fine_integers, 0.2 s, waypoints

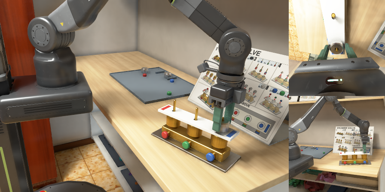R 487 -437 917, 0 0 -100, 90 44 0, 54. Base. Camera 53 -951 1258, 33 86 -38, 94 -34 2
48658,-43660,91733,-16624,-26627,-24,5413,0,0,0

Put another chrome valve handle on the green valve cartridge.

48627,-43603,92909,-16620,-26615,-23,5413,-3,11,3
